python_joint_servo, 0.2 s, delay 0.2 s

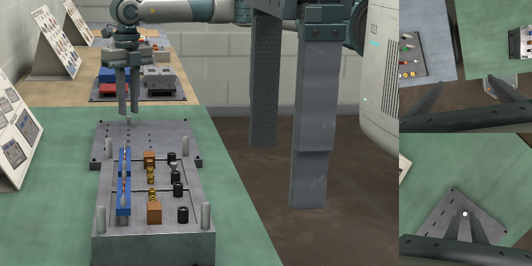R joints 89 71 -89 90 -90 89 -101, 571 -561 42, 0 0 -100, -87 -49 0, 25. L joints 126 76 -96 107 -72 115 -145, 446 503 278, 0 0 -100, 0 -100 0, 128. Torso joints 664. Base. Camera 570 937 435, -12 -95 -29, -99 12 1
right.servo_j([1.546, 1.245, -1.556, 1.562, -1.579, 1.561, -1.768])
right.gripper.move(0.025)
left.servo_j([2.204, 1.333, -1.670, 1.876, -1.256, 2.013, -2.535])
left.gripper.move(0.128)
torso.move(0.664)
base.move(0.000, 0.000, 0.000)

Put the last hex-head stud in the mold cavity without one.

right.servo_j([1.541, 1.243, -1.579, 1.560, -1.580, 1.534, -1.760])
